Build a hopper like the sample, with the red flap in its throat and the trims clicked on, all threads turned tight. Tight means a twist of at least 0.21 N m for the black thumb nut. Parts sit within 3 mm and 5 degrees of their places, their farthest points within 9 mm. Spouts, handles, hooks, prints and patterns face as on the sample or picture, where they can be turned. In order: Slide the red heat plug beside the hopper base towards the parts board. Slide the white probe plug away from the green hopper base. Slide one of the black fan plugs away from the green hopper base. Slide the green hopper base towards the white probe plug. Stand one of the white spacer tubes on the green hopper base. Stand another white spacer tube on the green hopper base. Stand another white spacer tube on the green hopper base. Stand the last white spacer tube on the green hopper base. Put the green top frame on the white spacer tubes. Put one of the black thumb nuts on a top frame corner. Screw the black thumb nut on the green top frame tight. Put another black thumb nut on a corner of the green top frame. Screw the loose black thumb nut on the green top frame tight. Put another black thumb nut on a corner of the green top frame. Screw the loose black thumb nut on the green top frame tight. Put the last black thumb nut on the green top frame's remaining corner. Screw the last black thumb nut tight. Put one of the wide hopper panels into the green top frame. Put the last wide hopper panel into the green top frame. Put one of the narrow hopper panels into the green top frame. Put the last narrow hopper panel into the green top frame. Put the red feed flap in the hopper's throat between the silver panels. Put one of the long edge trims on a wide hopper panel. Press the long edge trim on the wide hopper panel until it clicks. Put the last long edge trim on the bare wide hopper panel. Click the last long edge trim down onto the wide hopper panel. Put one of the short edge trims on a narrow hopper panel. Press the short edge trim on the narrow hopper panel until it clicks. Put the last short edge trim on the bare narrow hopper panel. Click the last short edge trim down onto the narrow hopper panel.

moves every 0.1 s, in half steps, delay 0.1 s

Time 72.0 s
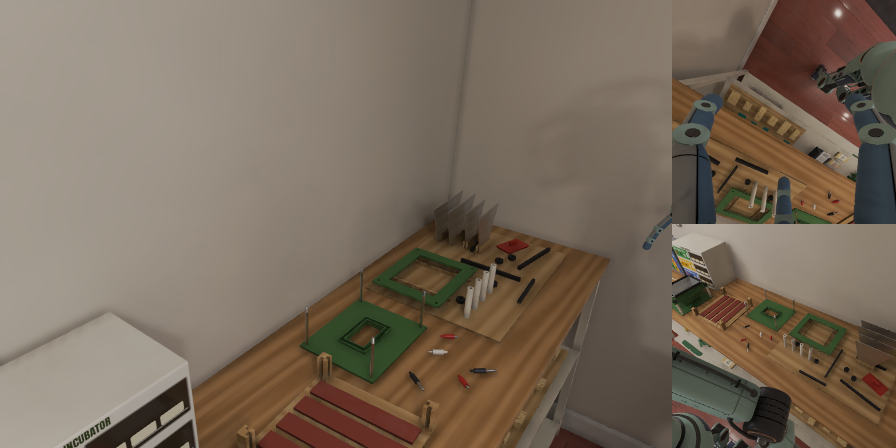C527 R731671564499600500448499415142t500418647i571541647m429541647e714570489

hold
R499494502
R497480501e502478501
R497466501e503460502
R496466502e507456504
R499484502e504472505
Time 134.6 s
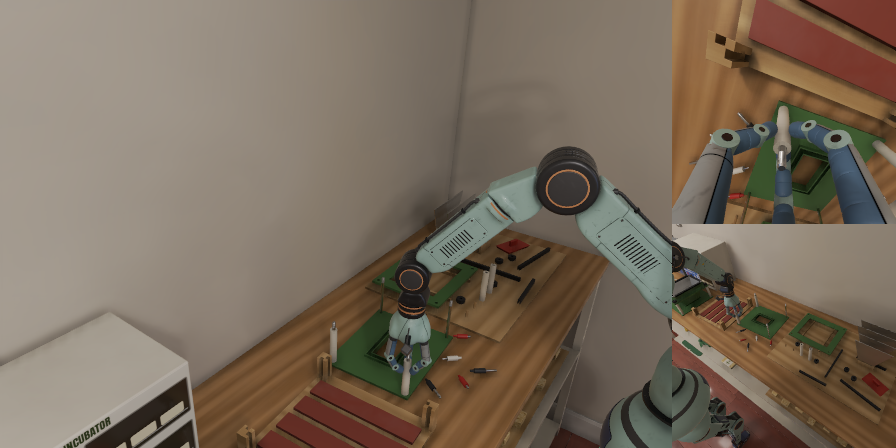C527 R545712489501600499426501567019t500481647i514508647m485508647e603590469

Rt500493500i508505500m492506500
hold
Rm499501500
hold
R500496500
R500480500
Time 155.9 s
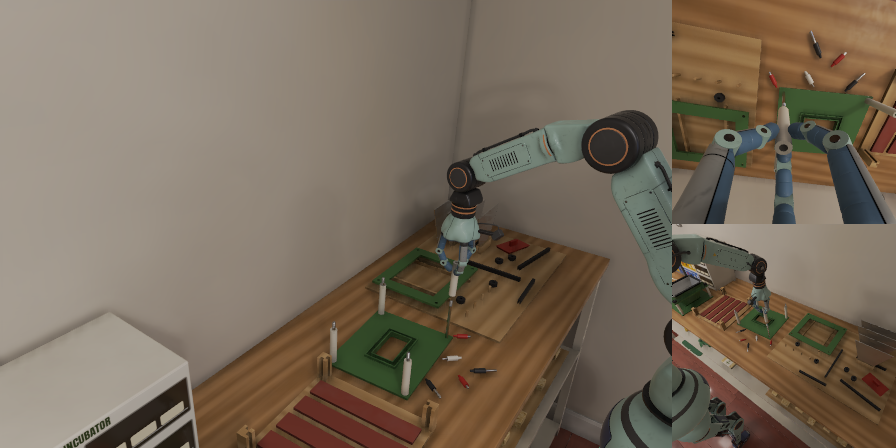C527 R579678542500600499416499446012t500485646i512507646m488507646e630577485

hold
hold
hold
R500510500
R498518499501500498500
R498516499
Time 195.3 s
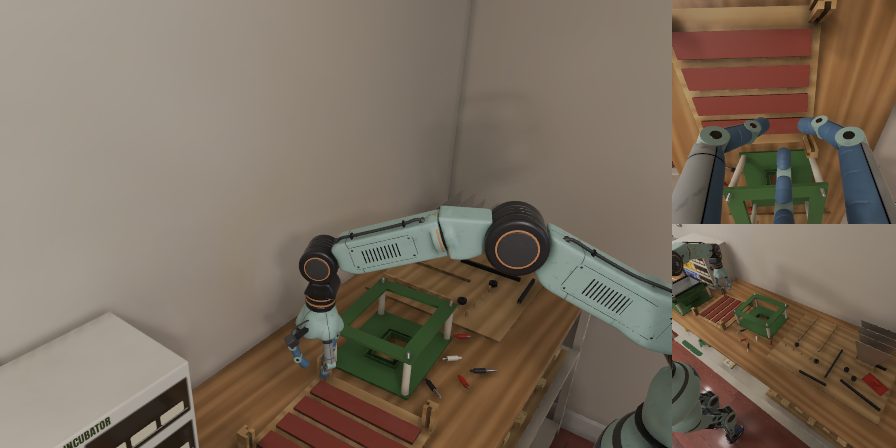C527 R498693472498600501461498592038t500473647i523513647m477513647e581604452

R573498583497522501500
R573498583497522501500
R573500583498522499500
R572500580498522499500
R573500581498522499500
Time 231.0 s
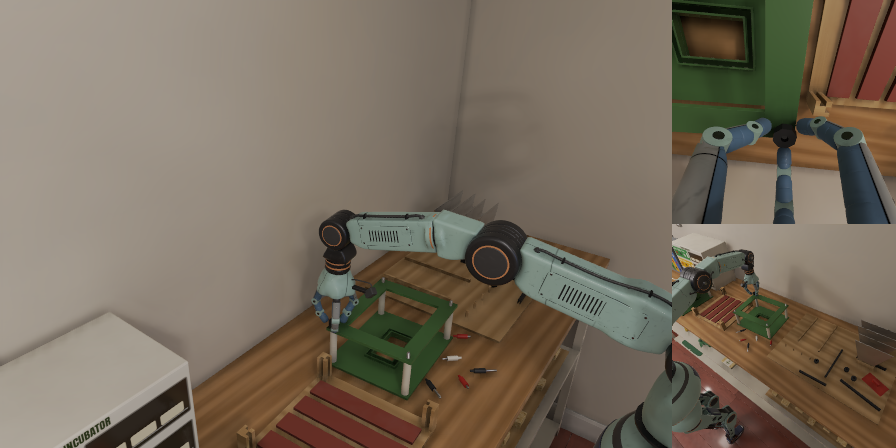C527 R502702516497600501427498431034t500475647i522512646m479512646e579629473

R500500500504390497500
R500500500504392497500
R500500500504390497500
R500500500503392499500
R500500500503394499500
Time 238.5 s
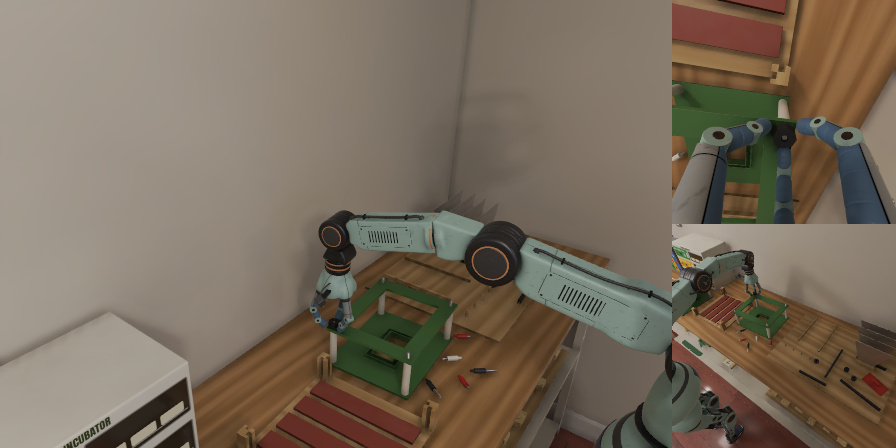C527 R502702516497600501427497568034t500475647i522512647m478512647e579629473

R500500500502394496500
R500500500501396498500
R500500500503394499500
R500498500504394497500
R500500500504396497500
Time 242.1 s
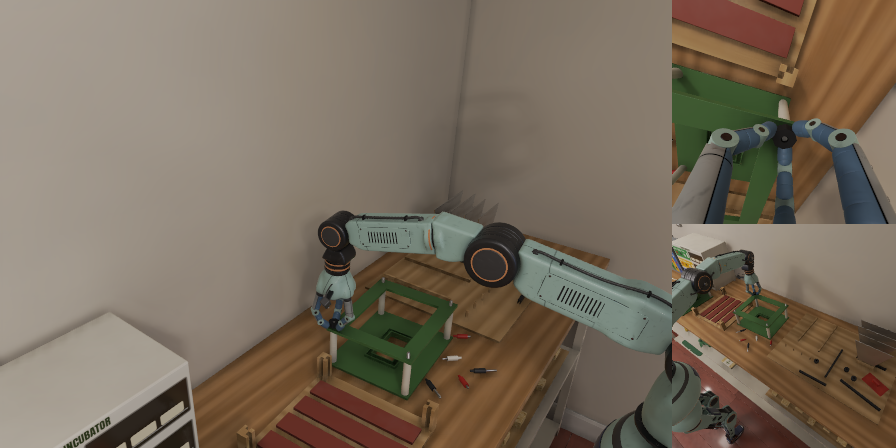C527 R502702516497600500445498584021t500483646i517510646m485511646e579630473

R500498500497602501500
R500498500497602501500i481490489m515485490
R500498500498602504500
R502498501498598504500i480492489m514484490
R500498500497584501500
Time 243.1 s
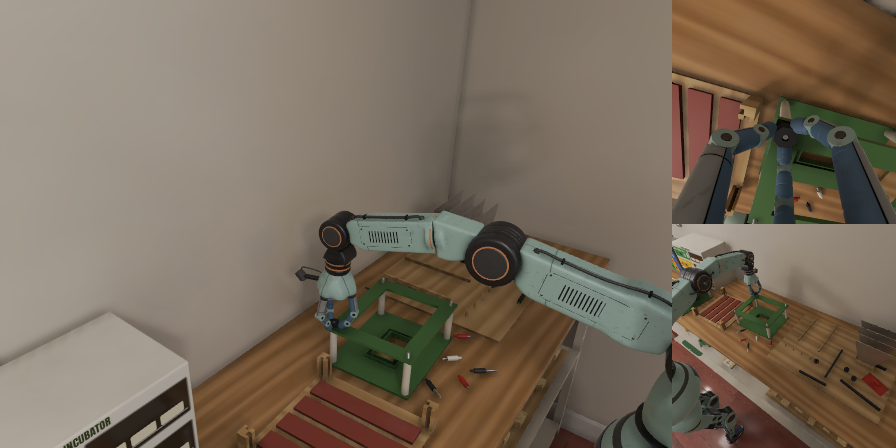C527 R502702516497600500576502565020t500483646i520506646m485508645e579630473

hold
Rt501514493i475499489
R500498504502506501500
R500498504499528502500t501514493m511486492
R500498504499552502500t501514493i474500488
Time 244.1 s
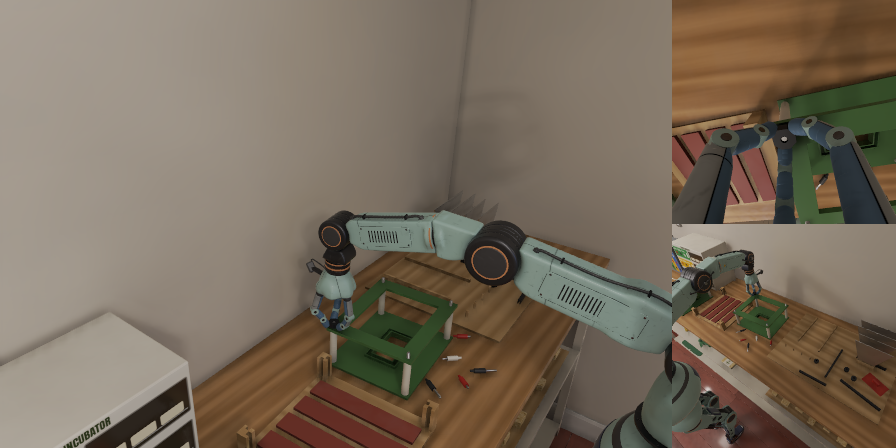C527 R502702516496600501597503525020t500483646i517504646m484511646e579629473

R504500500500502500500
Rt501514493i476504489m512480489
hold
Rt501511495i482500492m512487493
Rt500504498i494500498m503495498
Rt500499500i501501500m499500500
Rt500497500i502503500m497501500
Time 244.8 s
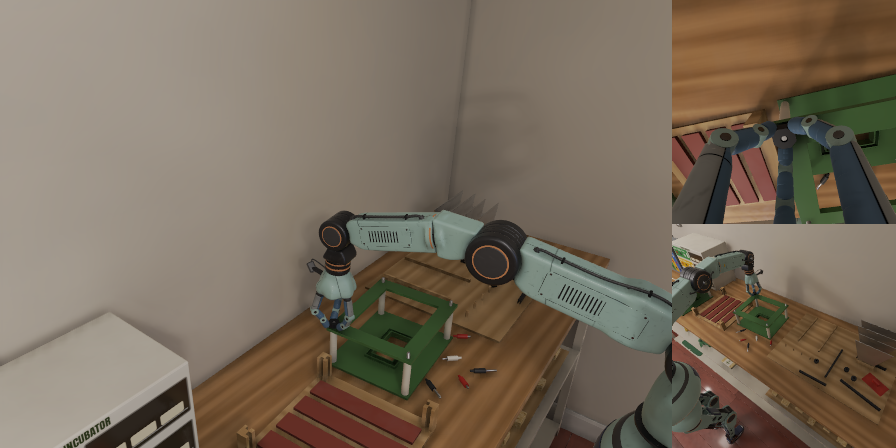C527 R502702516496600501597503524023t500481646i519503646m484511646e579629473

R502500501t500496500i503504500m495502500
Rt500493499i505507500m493503500
Rt500494500i504507501m495502501
Ri502506501
R500496500t500499500
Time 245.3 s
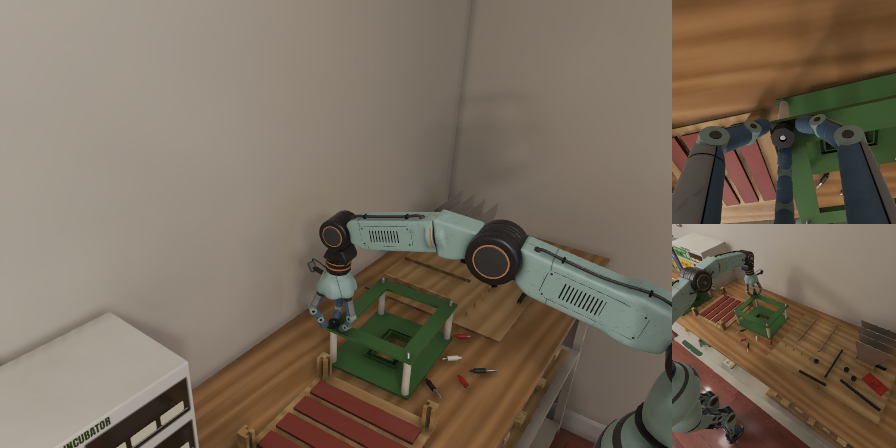C527 R502702516496600501597503524037t500473646i524511646m478514647e580629473

R500482500
R500464500i500501500
R504446497m499499500
R510430494
R516420490
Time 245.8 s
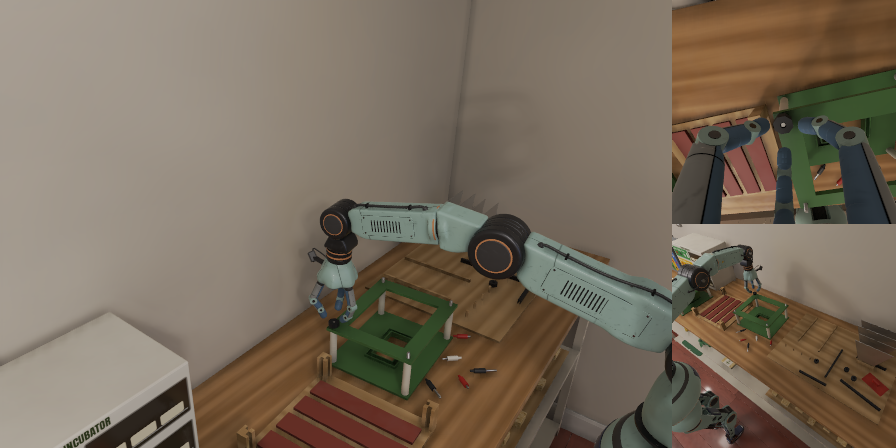C527 R503691516496600501597503524038t500473646i524514647m477513647e581622472

R519418489
R515432492
R510454494
R504476496
R501492498
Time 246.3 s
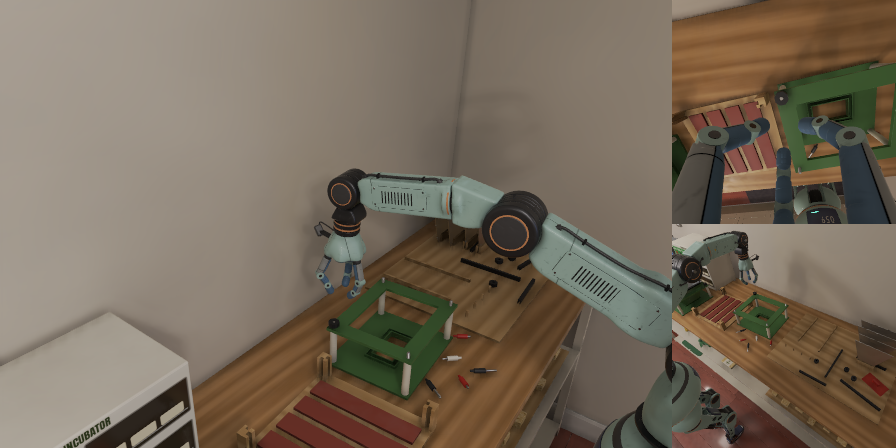C527 R507675514496600501597503524038t500473646i524514647m476513647e585612470

hold
hold
hold
B500496500
B500488500
B500480499
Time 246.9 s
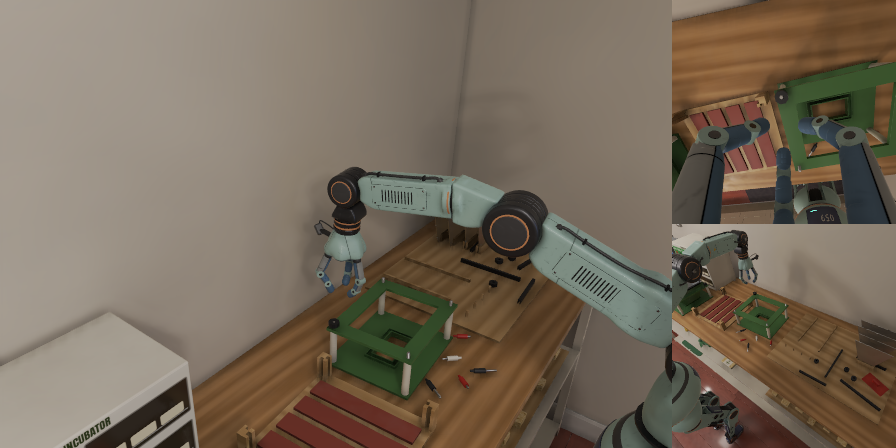C527 R507675514497600501597503524038t500473646i524514647m476513647e586612472

B500474499
B501470499
B501470499
B500472499
B500476499
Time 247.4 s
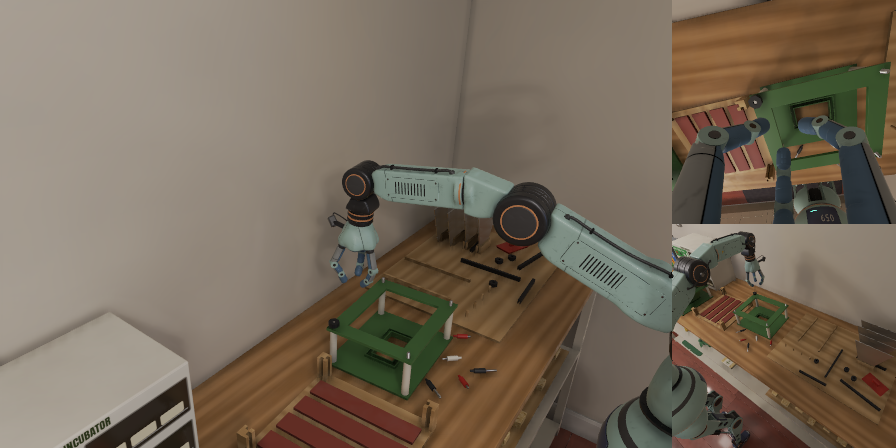C527 R517675527496600501597503524038t500473646i524514647m476513647e595612485

B500482499
B500491500
hold
hold
hold
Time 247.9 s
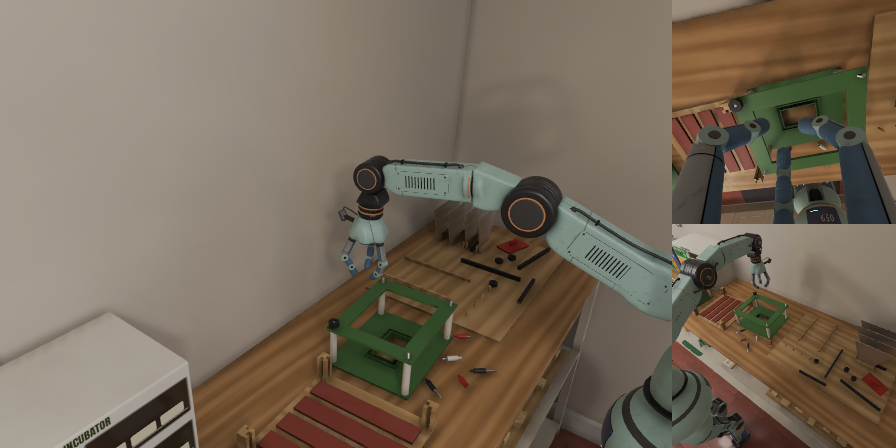C527 R520675532496600501597503524038t500473646i524514647m476513647e598612489

hold
hold
hold
hold
R517506511500502500500
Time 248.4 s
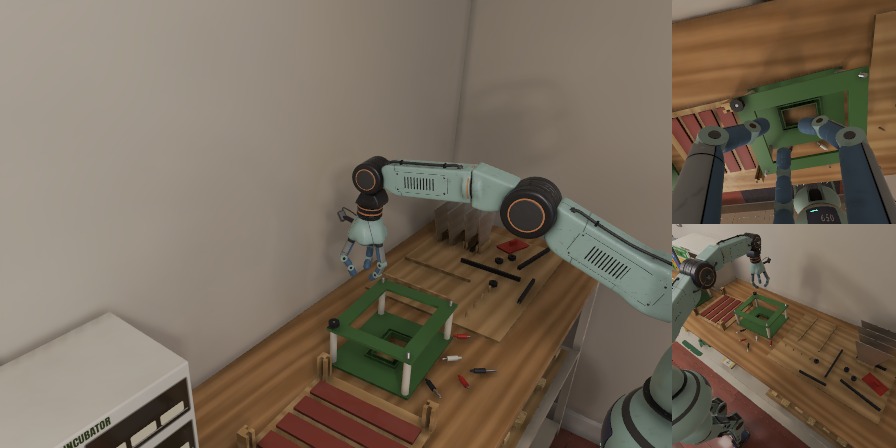C527 R520675532496600501597503524038t500473646i524514647m476513647e598612489

R535514524500506500500
R554520540500510500500
R567528549498512499500
R579532557498512499500
R581532558500512500500
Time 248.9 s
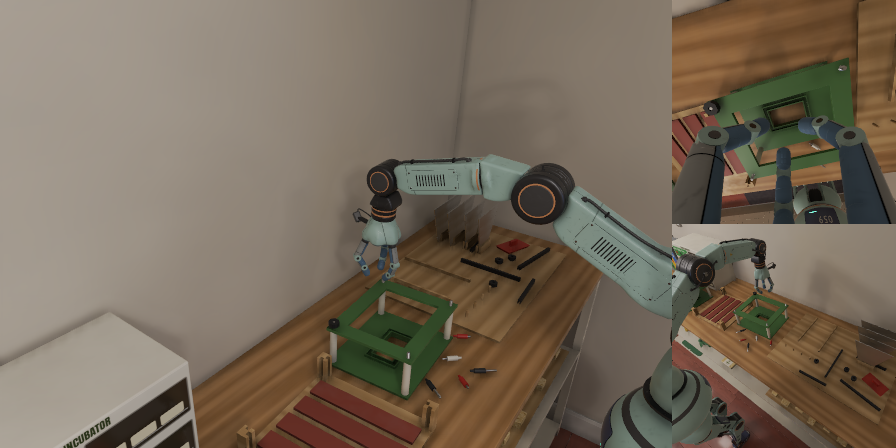C527 R534681542497600500599503516038t500473646i524514647m476513647e607603493

R584532557500514500500
R585532558501514498500
R583532558501514498500
R583534558498514499500
R583534558498514499500
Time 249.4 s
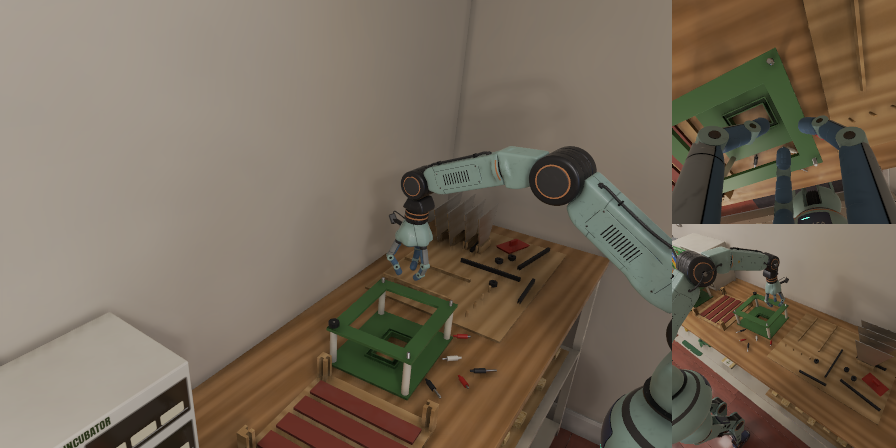C527 R556690558497600500600503503038t500473646i524514647m476513647e617599501

R583534558501514498500
R583534558501514498500
R583534558500514500500
R581534558500512500500
R583532558501512498500
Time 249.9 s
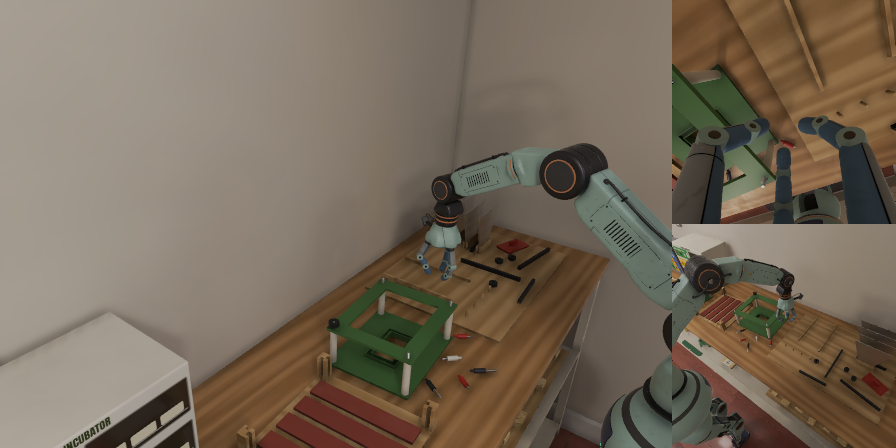C527 R579699574497600500599503489038t500473646i524514647m476513647e626601511

R583532558499514497500
R583534558499514497500
R583534558501514498500
R583534558500514500500
R584534557500514500500
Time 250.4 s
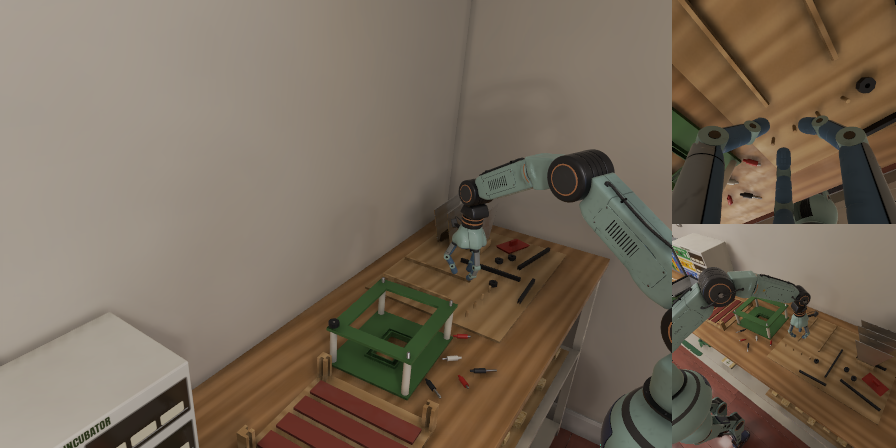C527 R602708591499600500597501477038t500473646i524514647m476513647e636609521

R582532556501514498500
R577532556501512498500
R575532552501512498500
R559524543500510500500
R541516529500508500500
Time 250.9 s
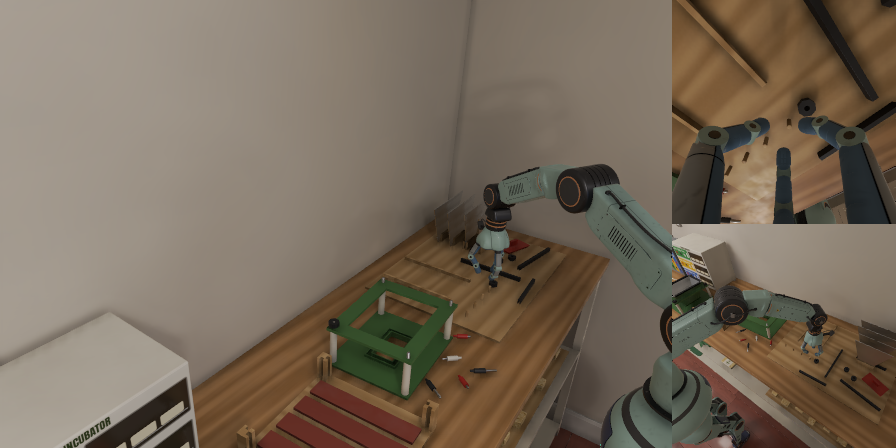C527 R623717606499600499594500465038t500473646i524514647m476513647e646621530

R522508515
hold
R500500500
hold
hold
R500514500
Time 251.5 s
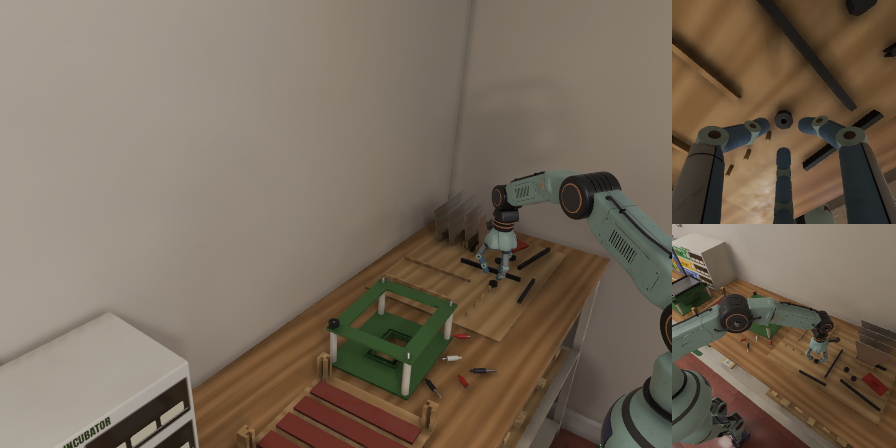C527 R627719608499600499593500462038t500473646i524514647m476513647e647623532

R500530500502500501500
R500534500
R500532500
R500530500
R500524500
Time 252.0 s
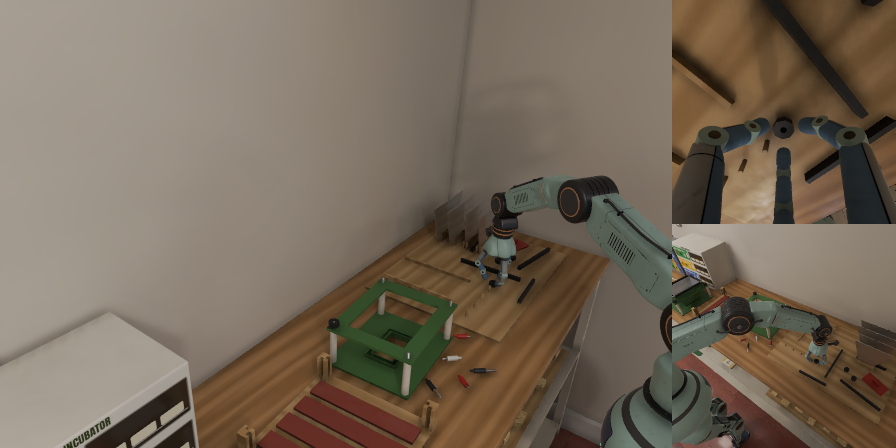C527 R627726608499600500593501462038t500473646i524514647m476513647e647627533

R501514498
hold
hold
hold
Rt500504501i496498500m505497500
hold
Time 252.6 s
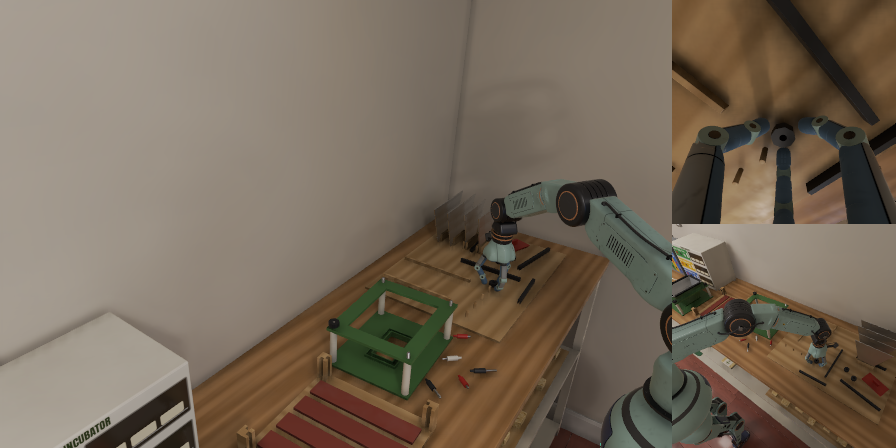C527 R627729608499600500593501462038t500473646i524514647m477513647e647628533

Rt500505500i496497500m505497500
Rt500506500i496497500m506497500
Rt500506500i496497500m505497500
Rt500505500i495498500m506497500
Rt500503499i496498499m504498498
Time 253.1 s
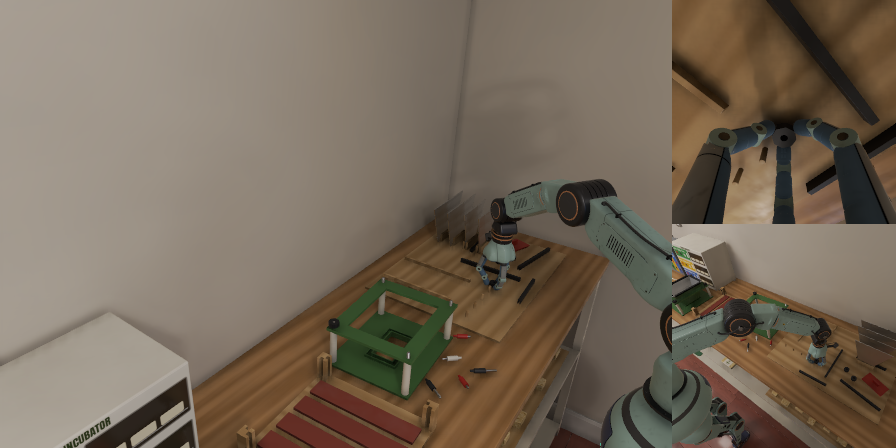C527 R627729608499600500593501462024t500480647i518510647m483509648e647628533

Rt500507496i491495495m509494494
Rt500511494i486492492m514491491
Ri486492492m515491491
R499496502t500511495m514492493
R499484502i488492493
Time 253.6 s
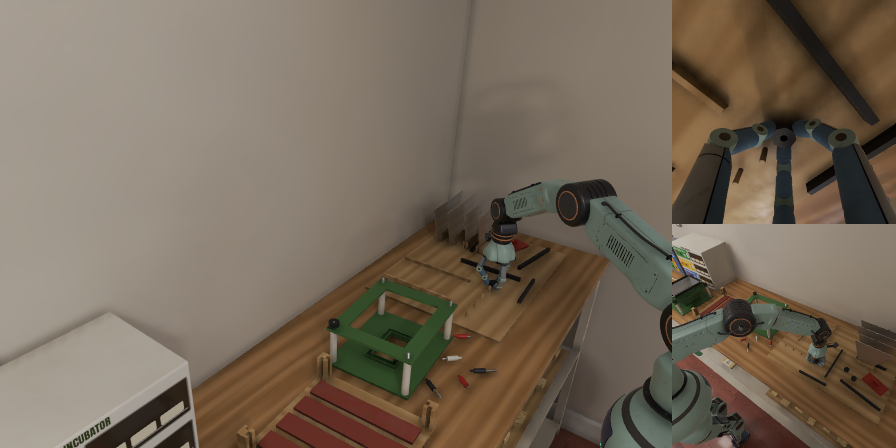C527 R627729608499600500593501462021t500481646i517510646m485509646e647628533

R500468500
R501458498
R499454497501496498500
R497454483501482498500
R494458466500464500500
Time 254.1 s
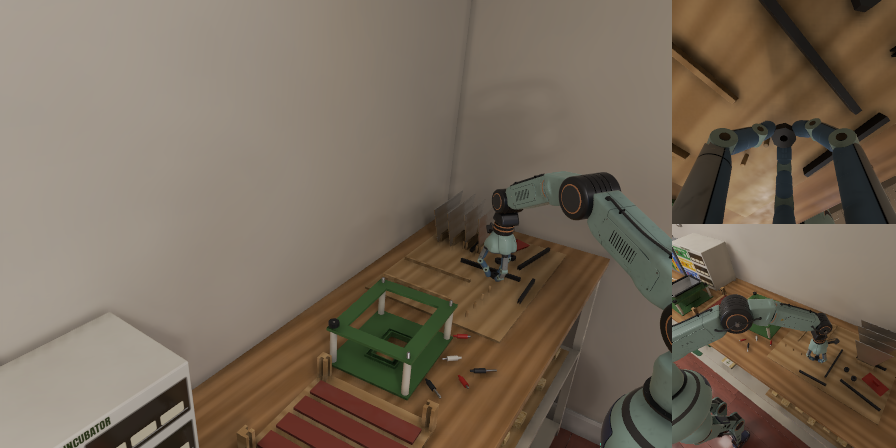C527 R627719608499600500594501465021t500481646i517509646m485509647e647619530

R493470452500450500500
R492484443498442499500
R492490440498438499500m513491493
R491492442497438501500
R491492442497440501500
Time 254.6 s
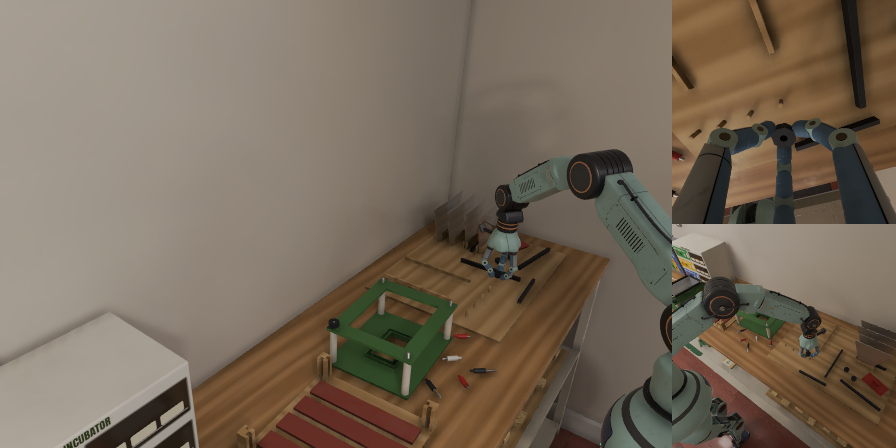C527 R625713593499600500599501516021t500481646i517509646m485509647e645603522

R491492442500440500500
R491492442500438500500
R493492441498438499500
R493492441498436499500
R492490440500436500500
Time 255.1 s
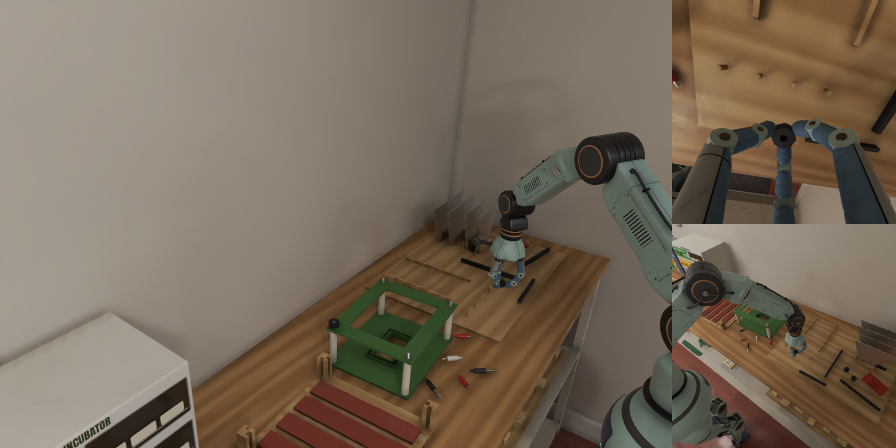C527 R623711577499600500573501568021t500481646i517509646m485509647e644592513

R491490442500438500500
R491492442498438499500
R491492442498438499500
R492492440497438501500i488493494m512490493
R492492440499438502500
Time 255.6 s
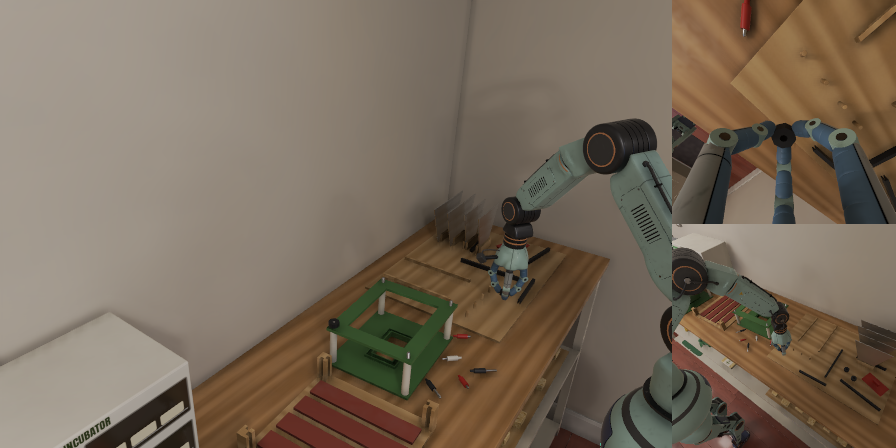C527 R621709561499600500522501598021t500481646i517509646m485509647e643583504

R493492441500438500500
R492492440498438499500
R491492442498438499500
R491492442500438500500
R490492444500438500500
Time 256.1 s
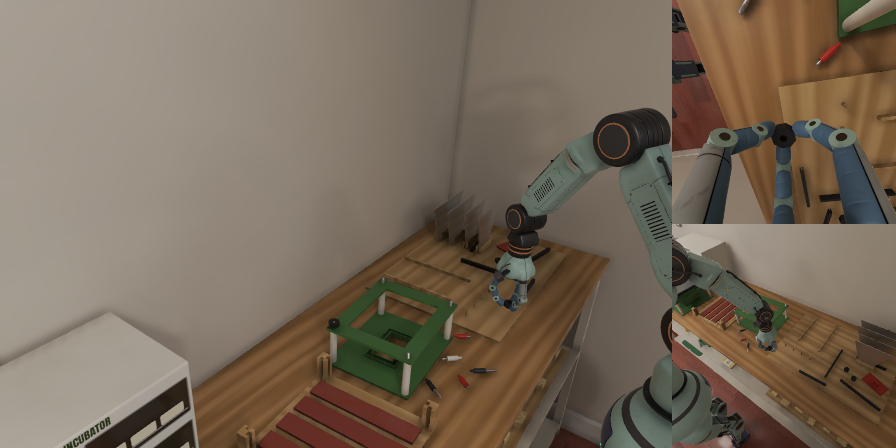C527 R619707544499600499464501593021t500481646i517510646m484508647e642576495

R485492444498438499500
R482492446498438499500
R477492451500438500500
R474492454500438500500i489491494m513491493
R469490458497436501500
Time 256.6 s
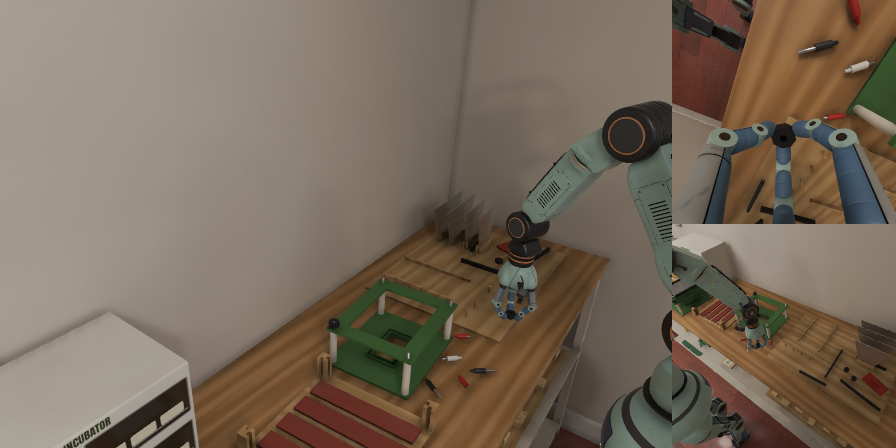C527 R614705530500600500418500557021t500481646i517510646m484508647e641572486

R466492461497438501500
R460492464500440500500
R456492467500438500500
R452492470498438499500
R451492473500440500500
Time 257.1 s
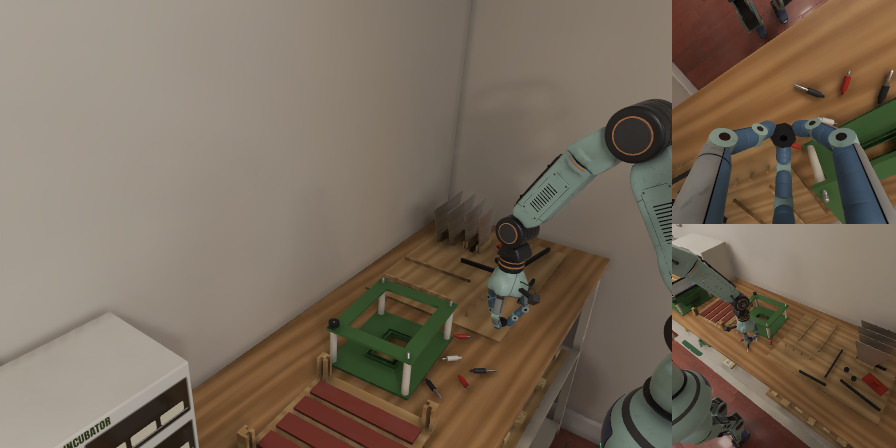C527 R603702519500600499400500501021t500481647i517509646m485508646e637571480

R448492474499438502500
R449492473499438502500
R447492472500438500500
R447494472500438500500
R448492474500438500500
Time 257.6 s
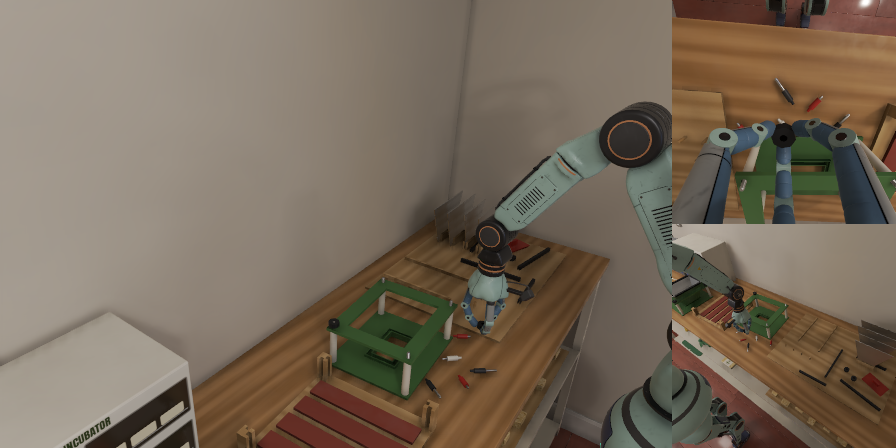C527 R589700512501600499417500445021t500481647i517509646m485508646e632572477

R448492474500438500500
R449492473497438501500
R447492472497438501500
R448492474500438500500
R448492474502438501500
